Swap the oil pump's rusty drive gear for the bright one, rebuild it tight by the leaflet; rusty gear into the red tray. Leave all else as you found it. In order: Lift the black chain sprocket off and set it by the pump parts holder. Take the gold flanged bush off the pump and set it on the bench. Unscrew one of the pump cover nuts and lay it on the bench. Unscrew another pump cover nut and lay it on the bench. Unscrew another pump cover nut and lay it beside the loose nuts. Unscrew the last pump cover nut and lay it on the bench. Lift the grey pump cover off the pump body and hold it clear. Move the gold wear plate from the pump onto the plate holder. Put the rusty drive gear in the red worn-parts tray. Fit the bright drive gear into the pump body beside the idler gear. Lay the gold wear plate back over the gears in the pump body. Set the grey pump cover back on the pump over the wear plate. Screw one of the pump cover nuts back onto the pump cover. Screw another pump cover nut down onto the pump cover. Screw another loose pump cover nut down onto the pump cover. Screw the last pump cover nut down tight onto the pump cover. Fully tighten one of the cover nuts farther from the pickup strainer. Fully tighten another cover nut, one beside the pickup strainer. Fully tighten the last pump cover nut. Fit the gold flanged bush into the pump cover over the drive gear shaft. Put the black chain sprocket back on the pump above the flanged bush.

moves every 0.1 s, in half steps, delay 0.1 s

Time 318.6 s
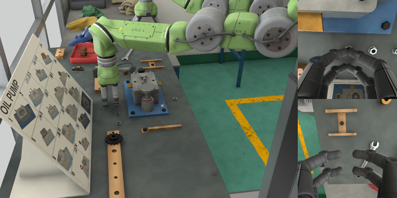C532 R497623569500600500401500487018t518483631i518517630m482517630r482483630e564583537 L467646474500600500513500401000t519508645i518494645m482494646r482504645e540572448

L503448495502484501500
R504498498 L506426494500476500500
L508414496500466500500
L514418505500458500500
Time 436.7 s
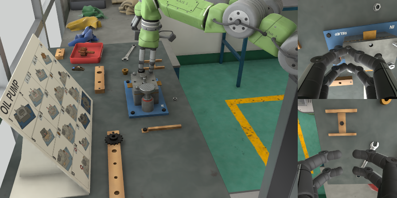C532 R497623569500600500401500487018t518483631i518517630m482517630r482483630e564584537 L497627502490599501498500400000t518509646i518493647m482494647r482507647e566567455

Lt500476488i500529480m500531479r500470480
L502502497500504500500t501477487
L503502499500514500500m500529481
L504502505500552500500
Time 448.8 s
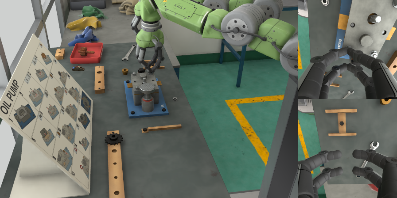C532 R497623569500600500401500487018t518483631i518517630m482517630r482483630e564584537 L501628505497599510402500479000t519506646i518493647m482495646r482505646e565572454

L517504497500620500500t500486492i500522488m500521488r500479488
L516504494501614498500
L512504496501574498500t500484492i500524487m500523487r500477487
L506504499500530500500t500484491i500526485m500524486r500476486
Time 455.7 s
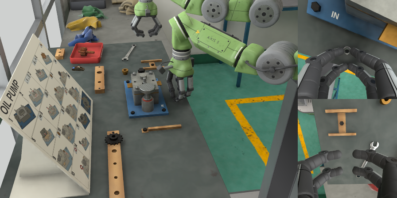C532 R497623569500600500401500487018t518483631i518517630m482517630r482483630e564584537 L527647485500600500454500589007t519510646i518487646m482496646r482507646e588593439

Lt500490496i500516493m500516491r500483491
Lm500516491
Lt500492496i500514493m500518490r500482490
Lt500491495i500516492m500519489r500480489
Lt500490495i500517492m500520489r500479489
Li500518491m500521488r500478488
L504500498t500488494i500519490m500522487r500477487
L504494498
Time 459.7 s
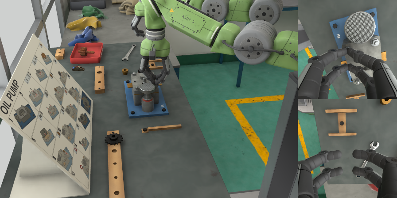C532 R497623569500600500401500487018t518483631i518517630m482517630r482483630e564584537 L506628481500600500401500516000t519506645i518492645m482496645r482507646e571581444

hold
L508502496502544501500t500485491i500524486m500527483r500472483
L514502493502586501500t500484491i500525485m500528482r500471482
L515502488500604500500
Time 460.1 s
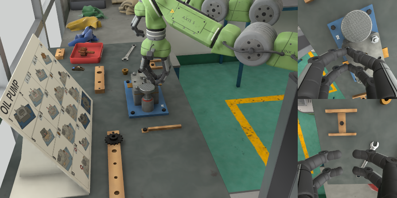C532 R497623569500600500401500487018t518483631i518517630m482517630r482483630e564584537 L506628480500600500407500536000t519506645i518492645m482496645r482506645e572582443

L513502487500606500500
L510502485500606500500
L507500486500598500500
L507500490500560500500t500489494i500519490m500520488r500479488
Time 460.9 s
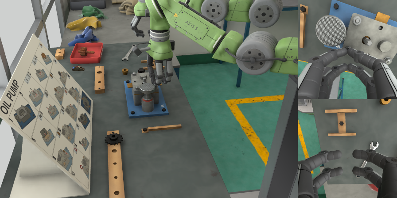C532 R497623569500600500401500487018t518483631i518517630m482517630r482483630e564584537 L509627478500600500454500589000t519507645i518491645m482493646r482508646e574587442

L492500512500396500500t500500501i500500501m500502500r500498500
L490500508500398500500t500496500i500504500m500504500r500495500
L488500504502406501500t500501500r500495500
L493500500502440501500t500502500i500500499m500504500r500495500
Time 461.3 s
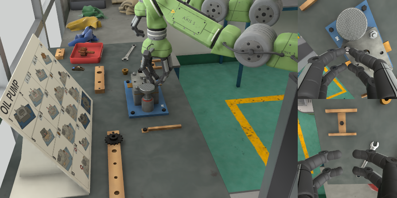C532 R497623569500600500401500487018t518483631i518517630m482517630r482483630e564584537 L506627481500600500404500526003t519509646i518490647m482492646r482507647e572581444

Lt500494498i500510496m500509496r500491496
Lm500508496r500492496
L501500498500500500500
Lt500496498i500509496m500508496r500492496
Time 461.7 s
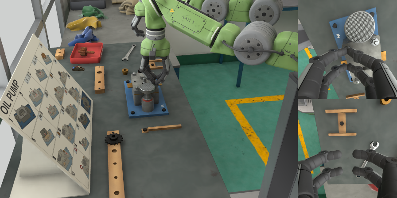C532 R497623569500600500401500487018t518483631i518517630m482517630r482483630e564584537 L506627481500600500401500516000t519506646i518492646m482494646r482506646e571581444

Lt500495498i500510496m500510496r500491496
Lt500494497i500512495m500511495r500489495
L504502498502504501500t500493497i500513494m500512494r500488494
L504502498502512501500t500492496i500514493m500513493r500487493
L508502496500546500500t500491496i500515493m500514493r500486493
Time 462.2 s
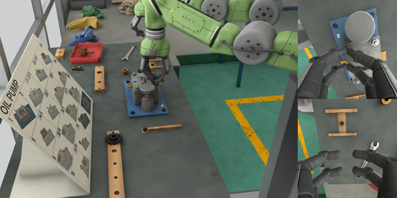C532 R497623569500600500401500487018t518483631i518517630m482517630r482483630e564584537 L506627481500600500401500516000t519506645i518492646m482494646r482506646e572581444

L514502493500582500500t500491495i500517492m500515492r500485492
L514502490500600500500t500490495i500518491m500516492r500483491
L513502487500606500500t500489494i500519490m500518490r500482490
L512502486500606500500t500488494i500520490m500519490r500481490
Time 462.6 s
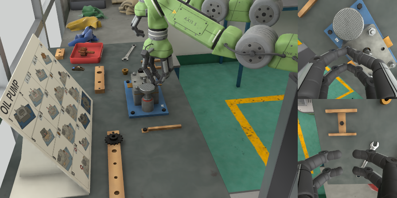C532 R497623569500600500401500487018t518483631i518517630m482517630r482483630e564584537 L508627480500600500427500568000t519506645i518492646m482494645r482505646e573585443

L510502485500598500500i500521489r500481489
L505500489500562500500t500492496i500515493m500513493r500487493
L502500497501516498500t500500499i500504498m500502498r500498498
L499500504501460498500t500505501i500497500m500494501r500506501
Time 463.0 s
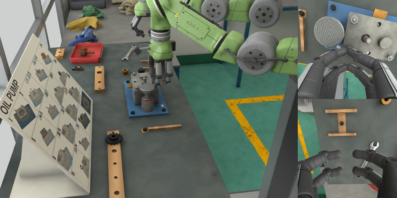C532 R497623569500600500401500487018t518483631i518517630m482517630r482483630e564584537 L509627478500600500473500596000t519506645i518492646m482494645r482505646e574587442

L496500509500420500500t500506501i500495501m500494501r500506501
L492498512500402500500t500506501
L490500510500398500500t500500501i500500501m500501501r500498501e490484508
L490500508500398500500t500496500i500504500m500504500r500496500
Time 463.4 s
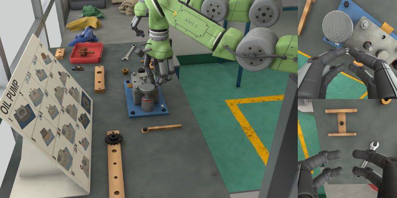C532 R497623569500600500401500487018t518483631i518517630m482517630r482483630e564584537 L507627480500600500425500566007t519512646i518488647m482489646r482511646e573583443

L491500503502406501500t500496500i500501500m500504500r500495500
L494500501502442501500t500501500m500505500r500495500
L501502498500488500500t500496498i500508497m500506497r500493497
L509502497500542500500t500495498i500510496m500508496r500491496
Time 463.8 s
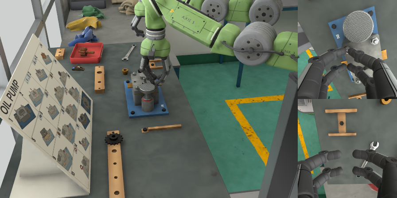C532 R497623569500600500401500487018t518483631i518517630m482517630r482483630e564584537 L505627481500600500402500518003t519509646i518489647m482493647r482507647e572581444

L514500493500582500500t500494498
L515502488500600500500i500509496m500509496r500491495
L513502487500604500500t500495498i500510496m500510496r500490495
L512502486500604500500t500494497i500512495m500511495r500489494
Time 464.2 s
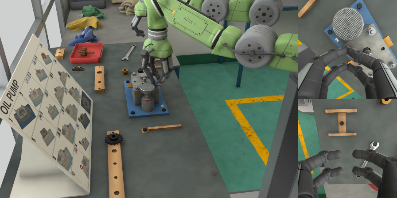C532 R497623569500600500401500487018t518483631i518517630m482517630r482483630e564584537 L508627480500600500421500561000t519506645i518492646m482493646r482505646e573584443

L510502485500598500500
L505500489500562500500t500497498i500509496m500507496r500493496
L502500497500516500500t500502500i500502499m500500499r500501499
L499500504500462500500t500505502i500497501m500495501r500506501
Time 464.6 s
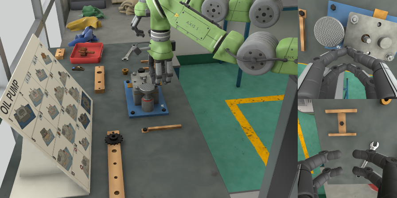C532 R497623569500600500401500487018t518483631i518517630m482517630r482483630e564584537 L509627478500600500472500596000t518506645i518492646m482494646r482505646e574588442

L496498509501420498500t500506502i500496501m500495501r500506501
L494498513501402498500t500506502i500495501r500505501
L492500509500398500500t500498501i500501501m500502501r500498501
L489500505502398501500t500495500i500504500m500504500r500495500
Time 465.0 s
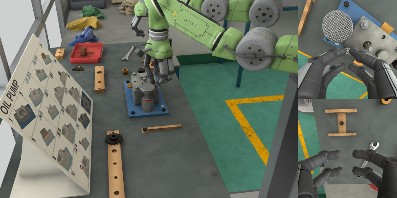C532 R497623569500600500401500487018t518483631i518517630m482517630r482483630e564584537 L508627480500600500431500573006t518512647i518489646m482489646r482511646e573584443

L489500505502404501500t500499499i500500501m500505500
L494502501500442500500t500497499i500502499m500502499r500498499
L501502498500488500500t500491496i500511495m500510495r500490495
L508502496500542500500t500491497i500510496m500508496r500492496
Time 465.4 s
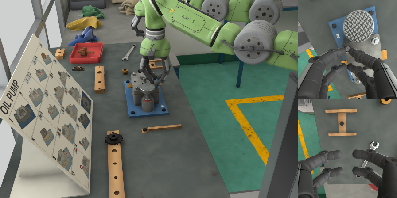C532 R497623569500600500401500487018t518483631i518517630m482517630r482483630e564584537 L506627481500600500402500518003t518509647i518490647m482493646r482507647e572580444

L514502493500582500500i500510496m500509496r500491496
L517502490500600500500t500494498i500511496m500509496r500491496
L516502487502604501500t500493497i500512495m500511495r500489495
L513502485500606500500i500513495m500512495r500488495
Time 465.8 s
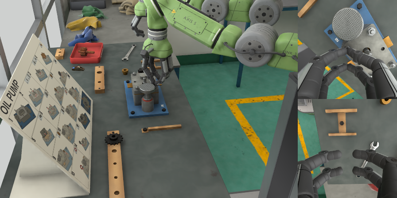C532 R497623569500600500401500487018t518483631i518517630m482517630r482483630e564584537 L508627480500600500427500568000t518505646i518492646m482494646r482506646e574584443

L510502485500600500500t500492496i500514494r500488494
L505502489500562500500t500495497i500510495m500508496r500492496
L502500497500514500500t500502499i500502498m500500499r500500499
L499500504500462500500t500506501i500497500m500494501r500506501
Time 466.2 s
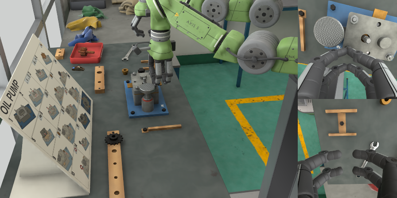C532 R497623569500600500401500487018t518483631i518517630m482517630r482483630e564584537 L509627478499600500472500596000t518506646i518492646m482494646r482506646e574587442

L496500509501422498500t500506501i500496501r500506501
L493498510501402498500i500496501
L492500509500398500500t500499501i500501501m500502501r500498501
L490500508500398500500t500496500i500504500m500505500r500495500
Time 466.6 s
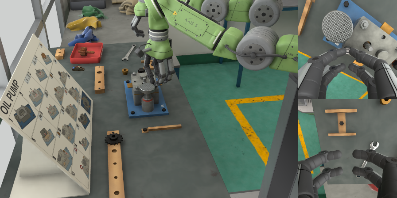C532 R497623569500600500401500487018t518483631i518517630m482517630r482483630e564584537 L508627479500600500431500573005t518511646i518490646m482489646r482511646e573583443

L489500505502404501500t500495500i500502500
L494502501502438501500t500498499m500502499r500498499
Lt500493496i500511495m500510495r500490495e493510503
L501502498500498500500t500492496i500512495m500512494r500488494
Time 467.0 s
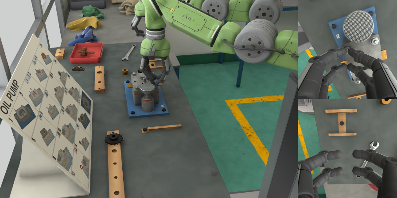C532 R497623569500600500401500487018t518483631i518517630m482517630r482483630e564584537 L506627481500600500401500516001t518508646i518491646m482493647r482507647e572580444

Lt500492497i500513495m500512495r500487495
Lt500492497i500514494m500513494r500487494
Lt500491496i500515493m500514493r500486493
L504502498500504500500i500516493m500515493r500485493
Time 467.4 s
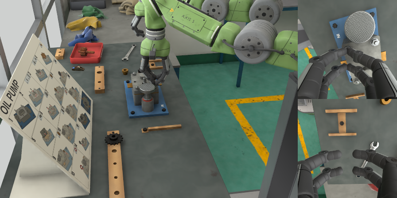C532 R497623569500600500401500487018t518483631i518517630m482517630r482483630e564584537 L505627481500600500401500516000t518506646i518492646m482494646r482505646e572580444

L504502498500512500500t500490495i500517492m500517492r500484492
L508502496500546500500t500489494i500518491m500518491r500483491
L514502493502582501500t500488494i500520490m500519490r500481490
L515502488502602501500
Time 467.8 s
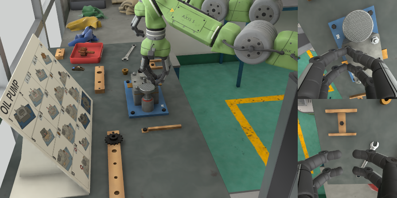C532 R497623569500600500401500487018t518483631i518517630m482517630r482483630e564584537 L506627481500600500407500537000t519506646i518492646m482495646r482505646e573582443

L513502487500606500500t500486493i500522489m500521489r500479489
L512502486500606500500i500523488m500522488r500478488
L508502484500598500500t500485492m500522487r500478487
L505502489500562500500t500490494i500518491m500516491r500484491
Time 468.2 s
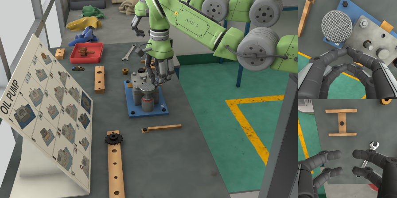C532 R497623569500600500401500487018t518483631i518517630m482517630r482483630e564584537 L509627478500600500456500590000t519506646i518492646m482495646r482505646e574586442

L502500497500516500500t500499498i500506497m500503497r500497497
L499500504500462500500t500506501i500497501m500494501r500506501
L496500509500422500500t500506501i500495501m500494501r500507501e494490506
L492500512501402498500i500495501e490488508
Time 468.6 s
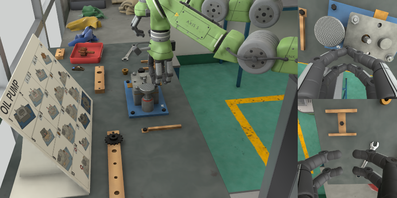C532 R497623569500600500401500487018t518483631i518517630m482517630r482483630e564584537 L509627478500600500454500589000t519508646i518492646m482492646r482508646e574585442

L492500509501398498500t500499501i500501501m500502501r500498501
L491500506500398500500t500496500i500504500m500504500
L489500505501406503500t500495500i500499500m500505500r500495500
L494500501502442501500t500499499i500502499m500501499r500498499
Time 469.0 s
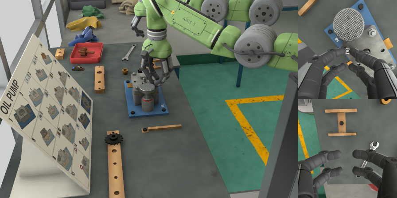C532 R497623569500600500401500487018t518483631i518517630m482517630r482483630e564584537 L507628480500600500409500542004t519510647i518489647m482491647r482509647e572582443

L501502498500488500500t500493497i500512495m500510496r500489495
L508502496500542500500t500492497i500514495m500511495r500488495
L514502493500582500500t500492497i500514495m500512495r500488495
L517502490500600500500t500493497i500514494m500513494r500488494
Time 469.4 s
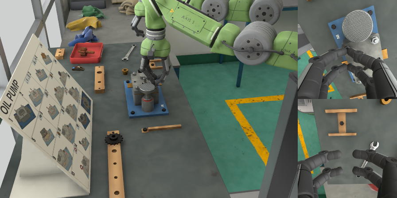C532 R497623569500600500401500487018t518483631i518517630m482517630r482483630e564584537 L506627481500600500407500538000t519505646i518492646m482494646r482506646e572582443

L513502487500604500500t500492496i500515493m500514493r500486493
L512502486500604500500t500491495i500516492m500515492r500485492
L510502485500598500500
L505502489501562498500t500494497i500512495m500510495r500490495
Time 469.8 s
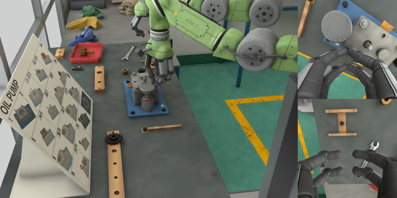C532 R497623569500600500401500487018t518483631i518517630m482517630r482483630e564584537 L509627478499600500456500590000t519506646i518492646m482495646r482505646e574587442

L502500497501514498500t500501500i500503499m500501499r500499499
L499500504500460500500t500505501i500496501m500494501r500506501
L496500509500422500500t500506501i500495501m500494501r500506501
L494500513500402500500t500506501i500494501
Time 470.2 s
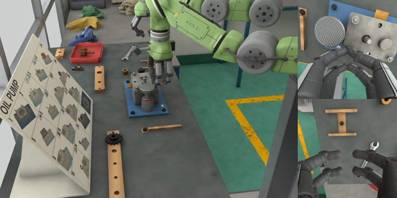C532 R497623569500600500401500487018t518483631i518517630m482517630r482483630e564584537 L509627478500600500454500589000t519508646i518492646m482492646r482508646e574585442

L490500510502398501500t500498500i500502500m500502500r500497500
L490500508502398501500i500501500m500505500r500495500
L491500503502406501500t500495500i500501500
L494500501500442500500t500501500m500505500r500495500
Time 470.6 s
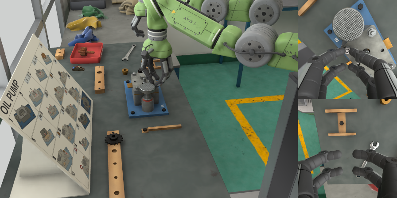C532 R497623569500600500401500487018t518483631i518517630m482517630r482483630e564584537 L506628481500600500406500534004t519509646i518489647m482492647r482508647e572581444

L501500498500488500500t500495498i500510496m500508496r500492496
L509502497500542500500m500507496
Re497498501 L514500493500582500500t500494498i500511496m500508496r500491495e505526496
L515502488500600500500t500496498m500509496
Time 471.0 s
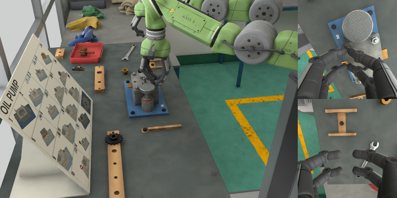C532 R497623569500600500401500487018t518483631i518517630m482517630r482483630e564584537 L506628481500600500405500530000t518506645i518491646m482494646r482506646e572581444

L513502487500604500500t500494498i500511496m500510496r500490496
L510502485501604498500t500493497i500512495m500511495r500488495
L508502484501598498500r500488494
L505500489500562500500t500496498i500509496m500507496r500492496
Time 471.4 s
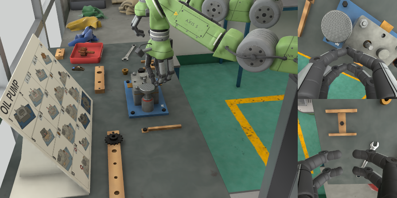C532 R497623569500600500401500487018t518483631i518517630m482517630r482483630e564584537 L509628478500600500456500590000t518506646i518492646m482494646r482505646e574587442

L502500497500516500500t500502500i500501499m500500499r500500499
L499500504500460500500t500506501i500496501m500495501r500506501
L496500509500420500500m500495501r500506501
L494500513500402500500t500507502i500496501
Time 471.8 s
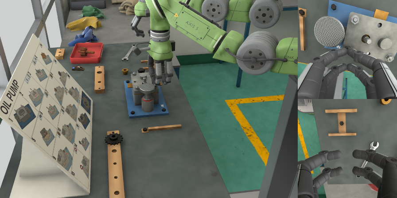C532 R497623569500600500401500487018t518483631i518517630m482517630r482483630e564584537 L509628478500600500461500592000t518507645i518492646m482492646r482507646e574587442

L490498510502398501500t500499501i500502500m500502500r500497500
L490500508502398501500t500495500i500505500m500505500r500494500
L491502503500404500500i500501500
L494502501500440500500t500498500i500501500r500498500
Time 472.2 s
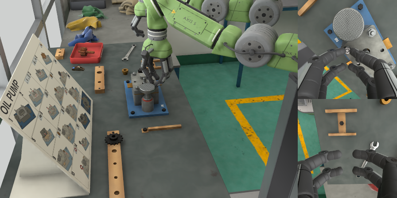C532 R497623569500600500401500487018t518483631i518517630m482517630r482483630e564584537 L506628481500600500406500534002t518509647i518490647m482492647r482507647e572581444

Lt500492497i500511496m500510496r500489495
Lt500492496i500513495m500512494r500488494
Lt500492496i500514494m500513493r500487493
Lt500492496i500514494m500513493r500486493
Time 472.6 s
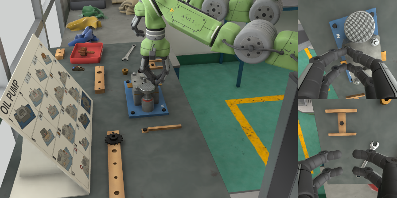C532 R497623569500600500401500487018t518483631i518517630m482517630r482483630e564584537 L506627481500600499401500516000t518506646i518492646m482494647r482506647e572580444

Lt500490496i500515493m500514493r500485493
L504502498503512499500t500490495i500516492m500515492r500484492
L508502496503546499500t500489494i500518491m500517491r500483491
L514502493500582500500t500488494i500519491m500518491r500482491
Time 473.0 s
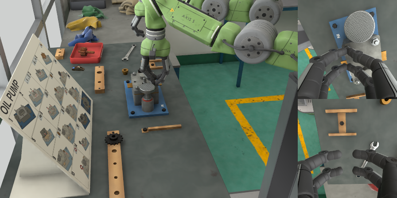C532 R497623569500600500401500487018t518483631i518517630m482517630r482483630e564584537 L506627481500600500402500519000t518506646i518492646m482494646r482505646e572580444

L517502490499602502500t500487494i500520490m500519490r500480490
L513502487500606500500t500486493i500521489m500520489r500479489
L510502485500606500500i500523488m500521488r500478488
L508502484500598500500t500485492
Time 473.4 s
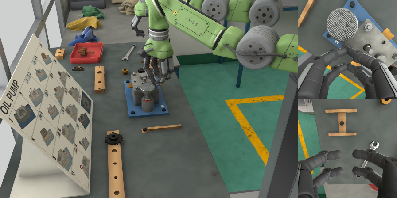C532 R497623569500600500401500487018t518483631i518517630m482517630r482483630e564584537 L508627480500600500434500575000t519505646i518492646m482494646r482505646e574584443

L505502489500562500500t500490495i500517492m500515492r500485492
L502502497501516498500t500499498i500505497m500503497r500497497
L498500503501462498500t500506500i500497500m500495500r500506500e496498502
L496500509500420500500t500507501i500496501m500494501r500507501
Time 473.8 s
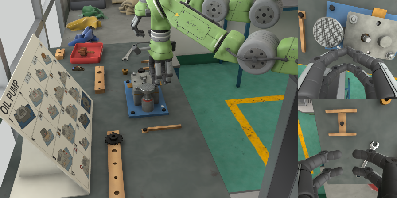C532 R497623569500600500401500487018t518483631i518517630m482517630r482483630e564584537 L509628478500600500471500596000t518506646i518492646m482494646r482505646e574587442

L492500512500402500500i500495501r500506501
L490500510500398500500t500499501i500501501m500501501r500498501
L491500506500398500500t500495500i500504500m500504500r500495500
L492502504502406501500t500494500m500505500
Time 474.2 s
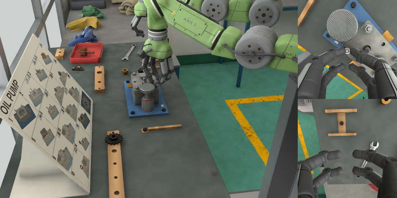C532 R497623569500600500401500487018t518483631i518517630m482517630r482483630e564584537 L507628480500600499414500550005t518511647i518489647m482490647r482510647e572582443

L496502502502442501500t500495500i500505500m500505500r500495500
L501502498500488500500t500496498i500506498m500506498r500494497
L508504496500542500500t500487493i500518491m500518490r500481490
L514504493500582500500t500480488i500529482m500529482r500470481
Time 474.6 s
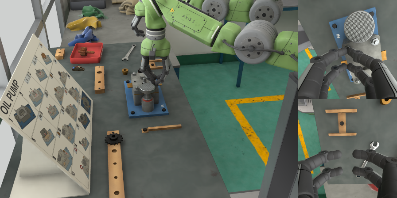C532 R497623569500600500401500487018t518483631i518517630m482517630r482483630e564584537 L506627481500600500403500523000t518506647i518492647m482493647r482506647e572581444

L515504488500600500500t500478487i500533480m500532480r500468480
L513504487501606498500m500531481
L513504485501606498500
L510504485500598500500i500532480m500530481
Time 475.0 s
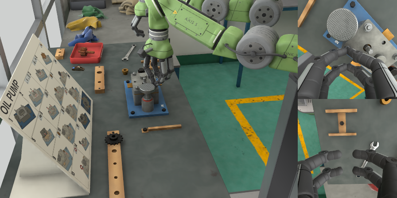C532 R497623569500600500401500487018t518483631i518517630m482517630r482483630e564584537 L508627479500600500441500581000t518505646i518492647m482495646r482504646e574585442

L505502489500562500500t500484491i500525486m500522487r500478487
L502502497500516500500t500497497i500509495m500507496r500494496
L499502504500462500500t500505500i500497499m500495500r500506500
L496500509501422498500t500507500i500495500m500494500r500507500
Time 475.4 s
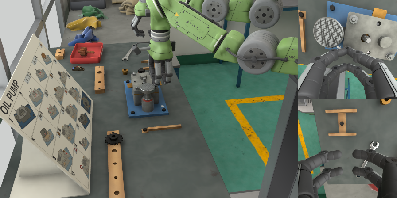C532 R497623569500600500401500487018t518483631i518517630m482517630r482483630e564584537 L509628478500600500471500596000t518506646i518492647m482494646r482505646e574587442

L492500512503402499500t500506501i500494501
L492500509502398501500t500499501i500497501m500502501r500498501e491486506
L491500506500398500500
L491500503500406500500
